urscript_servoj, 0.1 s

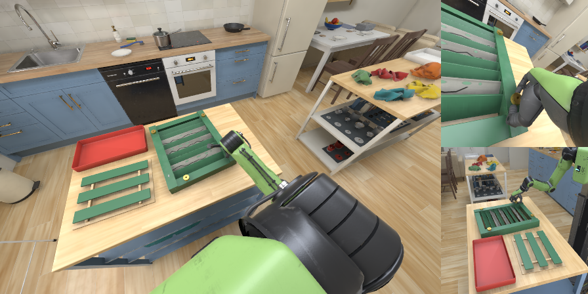R joints 1 26 119 -93 47, 454 -327 52, 0 0 -100, 75 -66 0, 16, tips 17 25 106, 17 69 108, 6 43 74, -10 40 65. Torso joints 752. Base. Head -35 52. Camera 112 -43 650, 51 -35 -79, -57 -82 0
servoj([0.0208, 0.4559, 2.0812, -1.6313, 0.8179])
rq_move(211)
set_thumb([0.017, 0.025, 0.106])
set_index([0.017, 0.069, 0.108])
set_middle([0.006, 0.043, 0.074])
set_ring([-0.010, 0.040, 0.065])
set_torso([0.752])
set_base([0.000, 0.000, 0.0000])
set_head([-0.6093, 0.9061])

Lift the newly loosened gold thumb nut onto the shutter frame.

rq_move(230)
set_thumb([0.018, 0.030, 0.106])
set_index([0.018, 0.064, 0.108])
set_ring([-0.010, 0.040, 0.066])
set_head([-0.6082, 0.9060])
